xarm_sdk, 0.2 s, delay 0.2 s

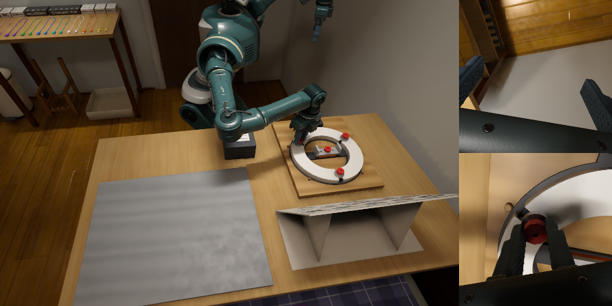R 407 -337 69, -1 -1 -100, 65 76 -1, 24. L 389 151 266, 0 0 -100, 0 100 0, 110. Base. Camera 321 -1083 792, -16 63 -76, 96 27 1
right.set_servo_cartesian([407.3, -337.1, 68.5, -179.5, -0.1, 139.4])
right.set_gripper_position(187)
left.set_servo_cartesian([388.6, 150.6, 265.5, -180.0, 0.0, -179.9])
left.set_gripper_position(850)
base.move(0.0, 0.0, 0.0)

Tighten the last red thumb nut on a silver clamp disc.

right.set_servo_cartesian([407.3, -338.5, 68.5, -179.8, 0.4, 92.0])
right.set_gripper_position(0)
left.set_servo_cartesian([388.7, 150.4, 265.5, -180.0, 0.0, -179.9])
base.move(-0.1, -0.1, 0.0)
